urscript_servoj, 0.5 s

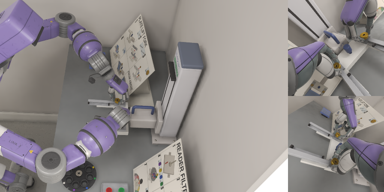R joints 113 32 -83 80 102 -61 -33, 579 -34 904, -1 -1 -100, 23 97 -1, 16, tips 14 31 124, 23 63 124, 6 61 124, -10 40 61. L joints 112 44 -84 106 58 -66 47, 578 105 905, 0 1 -100, -95 32 0, 17, tips 16 -30 124, 23 -62 124, 6 -62 124, -10 -40 61. Torso joints 365. Base. Camera 503 -811 2026, 14 64 -76, 99 -5 14
servoj([1.9774, 0.5504, -1.4427, 1.3957, 1.7810, -1.0608, -0.5784]) # right
rq_move(212) # right
set_thumb([0.014, 0.031, 0.124]) # right
set_index([0.023, 0.063, 0.124]) # right
set_middle([0.006, 0.061, 0.124]) # right
set_ring([-0.010, 0.040, 0.061]) # right
servoj([1.9630, 0.7718, -1.4609, 1.8426, 1.0081, -1.1445, 0.8255]) # left
rq_move(211) # left
set_thumb([0.016, -0.030, 0.124]) # left
set_index([0.023, -0.062, 0.124]) # left
set_middle([0.006, -0.062, 0.124]) # left
set_ring([-0.010, -0.040, 0.061]) # left
set_torso([0.365])
set_base([0.000, 0.000, 0.0000])

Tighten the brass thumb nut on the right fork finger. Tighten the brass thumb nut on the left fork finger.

servoj([2.0347, 0.5899, -1.5578, 1.7579, 1.0309, -1.1020, 0.8601]) # right
rq_move(250) # right
set_thumb([0.017, 0.044, 0.120]) # right
set_index([0.022, 0.057, 0.123]) # right
set_middle([0.006, 0.057, 0.123]) # right
set_ring([-0.010, 0.042, 0.057]) # right
servoj([1.9214, 0.7279, -1.3645, 1.4715, 1.7683, -1.0818, -0.5973]) # left
rq_move(250) # left
set_thumb([0.015, -0.044, 0.119]) # left
set_index([0.023, -0.056, 0.122]) # left
set_middle([0.006, -0.056, 0.122]) # left
set_ring([-0.010, -0.042, 0.056]) # left
set_torso([0.366])
